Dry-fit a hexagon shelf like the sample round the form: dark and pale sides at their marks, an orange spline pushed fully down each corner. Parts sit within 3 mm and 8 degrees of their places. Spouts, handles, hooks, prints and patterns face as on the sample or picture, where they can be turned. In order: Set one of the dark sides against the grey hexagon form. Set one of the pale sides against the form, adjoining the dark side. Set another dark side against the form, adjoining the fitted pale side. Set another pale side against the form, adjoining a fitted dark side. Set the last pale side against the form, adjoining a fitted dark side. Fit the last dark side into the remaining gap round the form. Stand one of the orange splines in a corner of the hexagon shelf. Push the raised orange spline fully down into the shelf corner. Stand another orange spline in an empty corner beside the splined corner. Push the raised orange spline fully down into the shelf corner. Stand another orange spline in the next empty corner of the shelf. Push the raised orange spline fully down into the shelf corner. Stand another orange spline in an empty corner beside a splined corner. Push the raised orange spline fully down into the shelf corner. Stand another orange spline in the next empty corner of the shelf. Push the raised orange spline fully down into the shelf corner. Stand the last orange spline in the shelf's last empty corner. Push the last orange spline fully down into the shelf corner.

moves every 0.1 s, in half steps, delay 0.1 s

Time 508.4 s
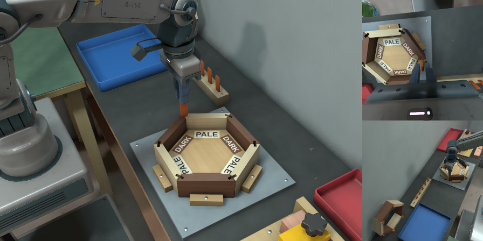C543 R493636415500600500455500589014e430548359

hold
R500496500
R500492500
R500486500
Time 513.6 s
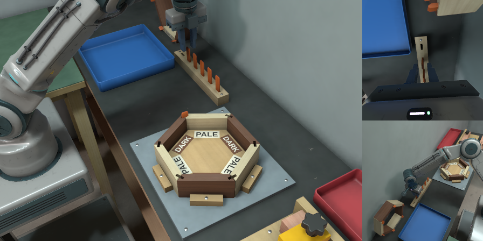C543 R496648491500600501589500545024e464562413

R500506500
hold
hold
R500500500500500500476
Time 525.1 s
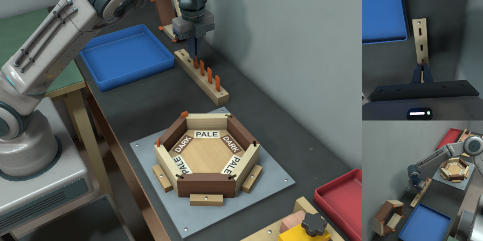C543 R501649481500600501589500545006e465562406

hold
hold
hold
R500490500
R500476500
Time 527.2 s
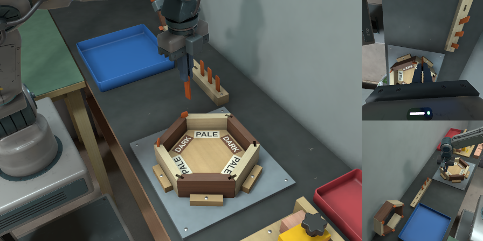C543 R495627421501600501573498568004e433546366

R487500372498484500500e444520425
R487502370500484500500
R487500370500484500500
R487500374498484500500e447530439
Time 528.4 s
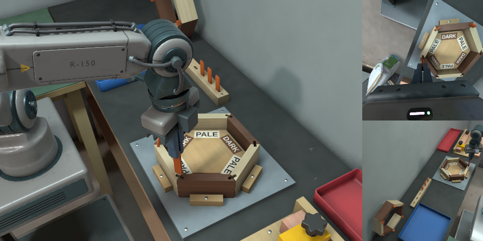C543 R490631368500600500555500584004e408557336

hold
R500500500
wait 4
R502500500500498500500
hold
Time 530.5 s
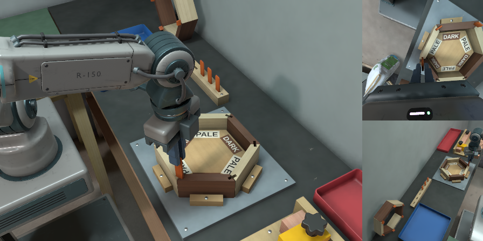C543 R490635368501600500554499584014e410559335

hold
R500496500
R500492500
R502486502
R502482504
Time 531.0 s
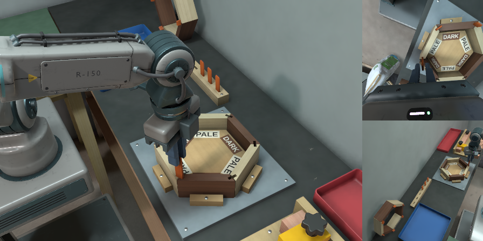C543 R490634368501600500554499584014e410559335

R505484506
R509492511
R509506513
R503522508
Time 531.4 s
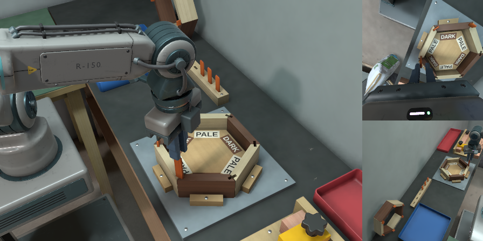C543 R491632369501600500554499584014e411558336

R500534502
R500542500
R500546500e513518487
R500546502
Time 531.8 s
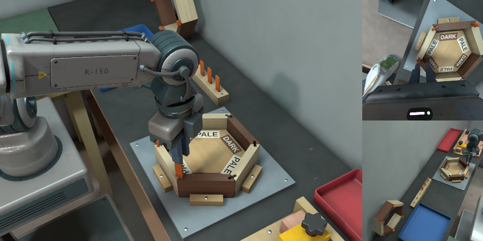C543 R492636370501600500554500584014e413559336

R500540500
R500530500
R498518500
hold
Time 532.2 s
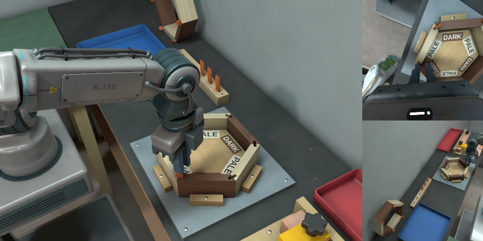C543 R492644370501600500554500584014e415561334

hold
R500498500502500500510
R500488502
R501484510500502500500
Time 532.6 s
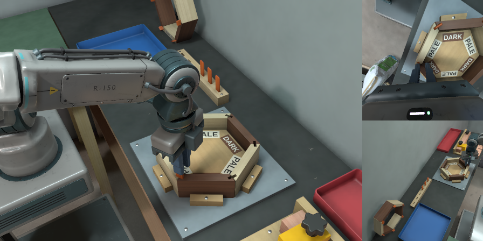C543 R492645370501600500554500584014e415561334

R502488524500504500500
R507494555500508500500
R513498583500512500500e545484534
R517500608500516500500e558482545
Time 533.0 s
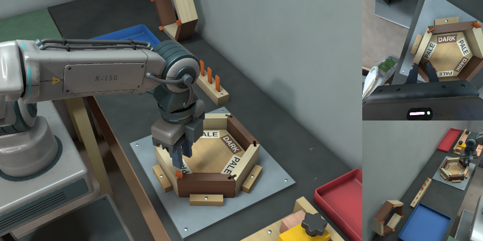C543 R492642376501600501557499582024e417559337

R518500618500518500500e566480556
R518498624500518500500
R517500626502518500500
R518500624502518500500
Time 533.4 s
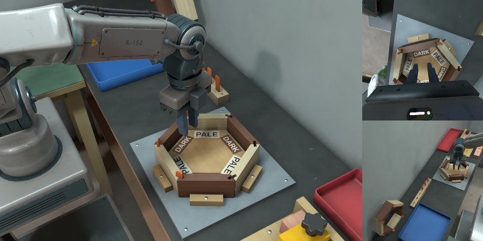C543 R496642400500600500566500575024e430555349

R518500622500518500500
R518498624500518500500
R518500624500520500500e564508576
R518500622502520498500
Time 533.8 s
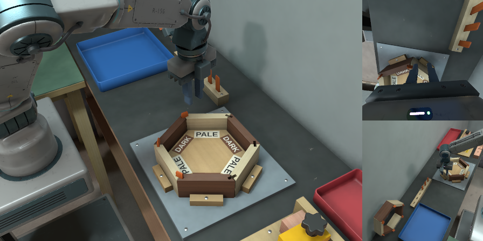C543 R500642426500600500576500565024e444553365

R520500624502518498500
R518500624500518500500
R518502620500518500500
R515502606500516500500
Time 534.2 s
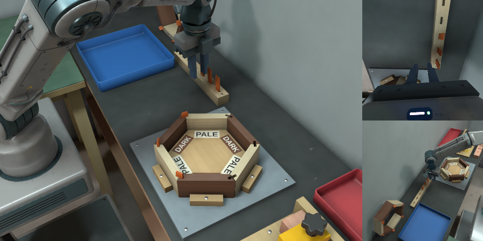C543 R503642452500600501584500554024e457556382

R513500587500512498500
R507506557500508498500
R504510528
hold
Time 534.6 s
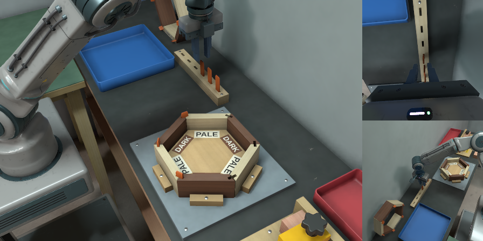C543 R506643470500600500589500546024e464560397

R502502502502500500500
hold
hold
hold
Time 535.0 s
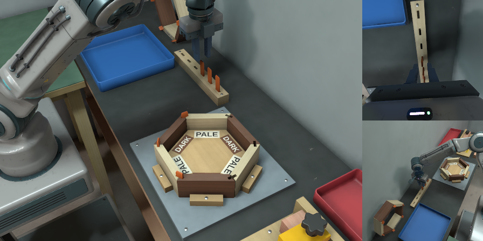C543 R506644472500600501589500545024e464561397

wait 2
R498504500
R498508500
R500518500
R500524500
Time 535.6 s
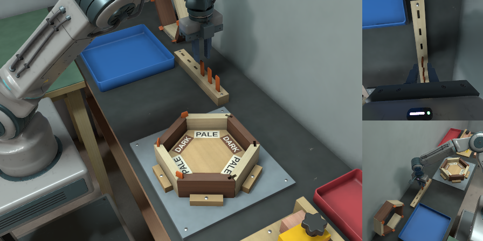C543 R506645472500600501589499545024e464561397

R500522500
R500514500
R500508500
hold
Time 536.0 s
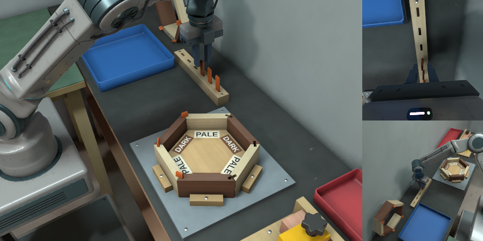C543 R506649472500600501589499545024e466563398

hold
R498498500498500500476
hold
R500500500
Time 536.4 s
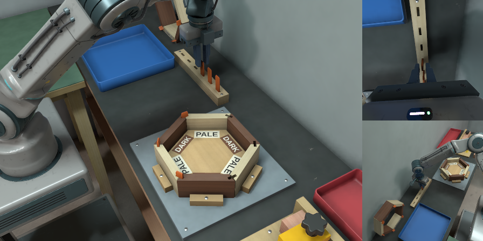C543 R506649472500600500589500545004e466563398

hold
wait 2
R500492500
R500478500
R500448500
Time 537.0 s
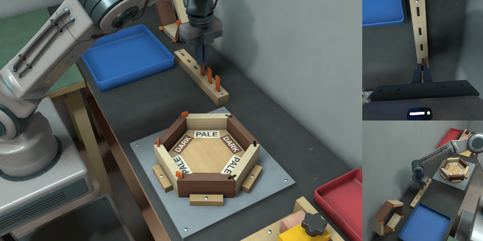C543 R506649471500600500589500545004e466563398

R500422500
R500412498
R503420494500498500500
R506446474500492500500
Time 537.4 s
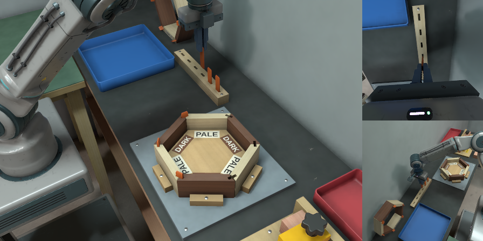C543 R506635471500600500589499545004e461558397

R512472449500488500500
R519492415500480500500
R525498394500472500500
R528500378500470500500
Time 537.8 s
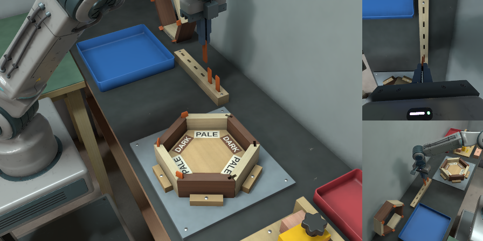C543 R508627461501600500585499553004e458555390

R529502374500470500500
R529502374500468500500e481514416
R528500378498468500500e482520422
R526500384498470500500
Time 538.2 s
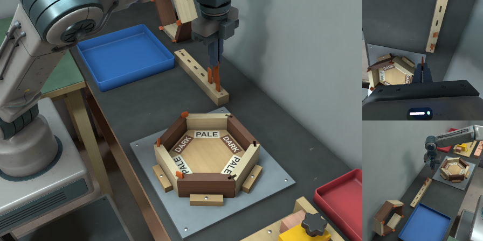C543 R514627436501600501571498571004e453556373

R523500398498474500500
R516504427500482500500
R510510459500490502500
R503514484
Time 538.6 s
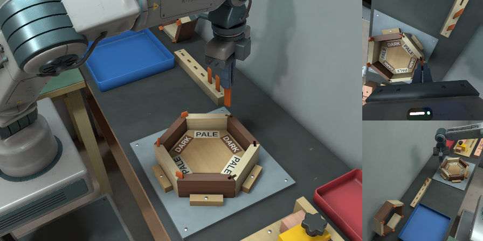C543 R519627416501600501557499582004e449560360

R502516496498498500500
R500512500
hold
hold
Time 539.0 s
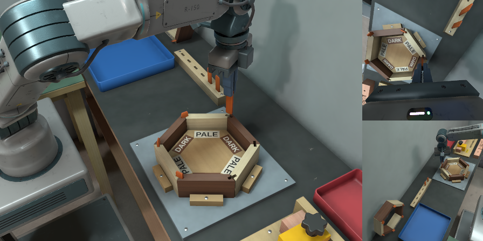C543 R520630412501600500554499584004e450561359

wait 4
R500500502
R502502502
R502508502502500500500
R500514500
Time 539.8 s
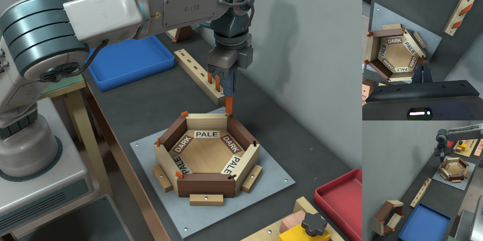C543 R520631413501600500554499584004e450561359

R500516500
R500516500
R500514500
R500512500
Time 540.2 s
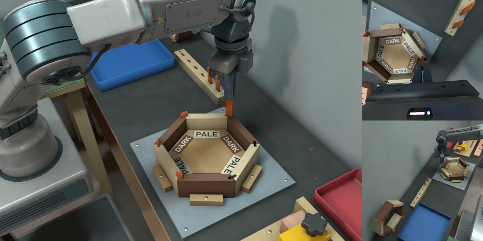C543 R520634413501600501555499584004e451562359

hold
R500506500
hold
hold
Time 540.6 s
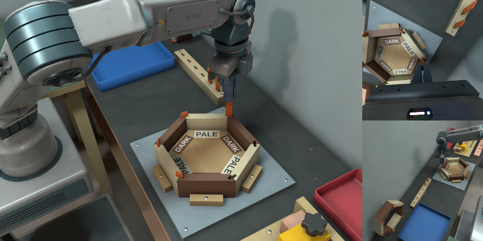C543 R520635413501600501555499584004e451563359

R500502500500500500510
R500500500
R500496500
R500490500
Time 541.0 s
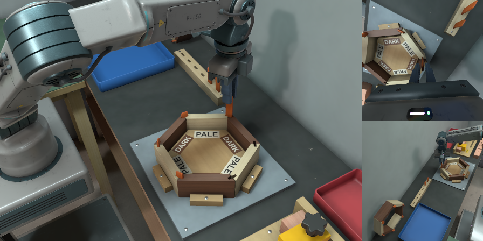C543 R520635413501600501555499584014e451563358

R500482498
R498478496
R493486489
R489498485
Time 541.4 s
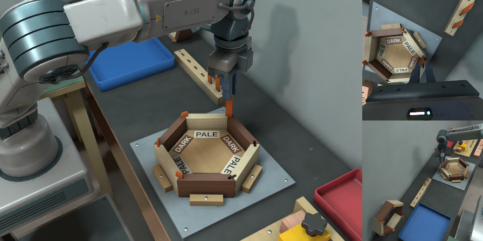C543 R520631412501600501555499584014e450561359

R493516489
R496530496
R500542500
R500548500
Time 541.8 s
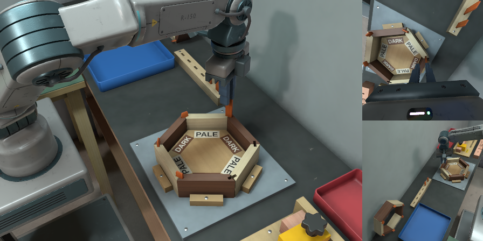C543 R518635410501600501555498584014e449561357

R500550502
R498548500
R500538500
R500526500
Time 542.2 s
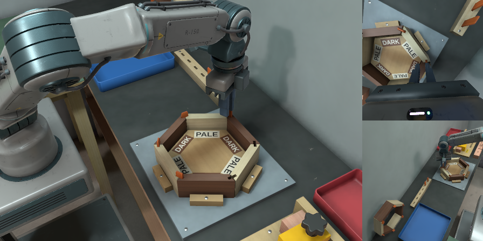C543 R518643410501600501555498584014e451564356

R500516500
hold
hold
R498500500498500502510
R498492502e500500498
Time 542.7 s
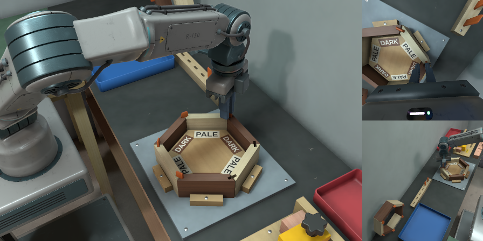C543 R518645410501600501555498584014e452565356

R499486508500502500500
R498488518500506500500
R498492544500516500500
R498498572500526500500
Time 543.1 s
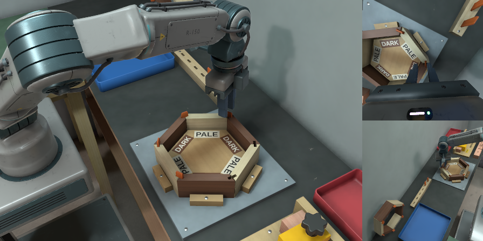C543 R518643412501600501556499583024e452564357

R496500594500534500500
R495500608500540500500
R494498616500542500500
R495498612500540500500
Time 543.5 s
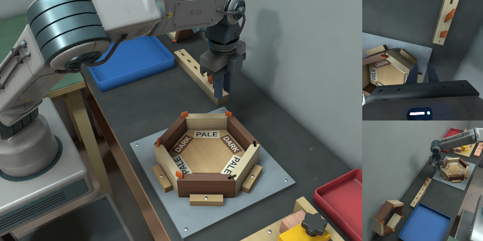C543 R517643430501600501574499567024e457562369

R494500590502534500500
R496502566502524500500
R499506536500514500500
R498510518500506500500
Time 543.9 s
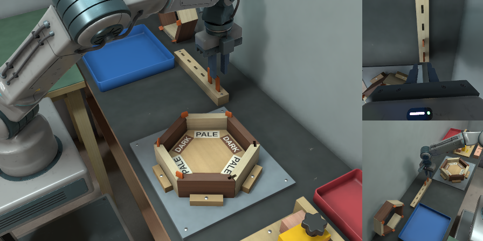C543 R516642448500600501587499549024e462561383

hold
hold
hold
hold
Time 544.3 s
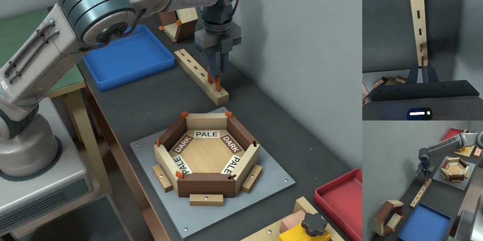C543 R516644452500600501589499545024e463562385

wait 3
R502504500
R502510500
R500518502
R498524502
